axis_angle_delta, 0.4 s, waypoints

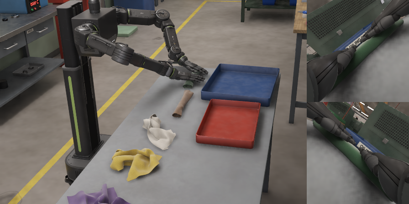R 616 -52 799, 30 23 -93, 90 26 36, 25, tips 47 87 62, 22 121 81, 3 129 86, -15 122 82, -34 103 71. L 616 56 799, 30 -23 -92, -89 27 -36, 24, tips 47 -88 61, 23 -121 81, 3 -128 85, -14 -121 82, -33 -102 74. Base. Camera 1132 -2222 1757, -29 86 -43, 95 30 -5

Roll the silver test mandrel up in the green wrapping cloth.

right position: 2.1 0.0 -0.5; rotation: -0.56 0.79 -0.26 0.7; gripper: 2.6; thumb: -0.2 0.0 0.2; index: 0.0 -0.1 0.1; middle: 0.0 0.0 0.0; ring: 0.0 -0.1 0.1; little: 0.1 0.0 0.1
left position: 2.0 -0.1 -0.4; rotation: 0.46 0.75 0.47 0.8; gripper: 2.6; thumb: -0.3 0.2 0.4; index: 0.0 0.0 0.1; middle: 0.1 -0.1 0.1; ring: -0.1 -0.1 -0.1; little: 0.0 -0.2 -0.3
base: 0.0 0.0 0.0
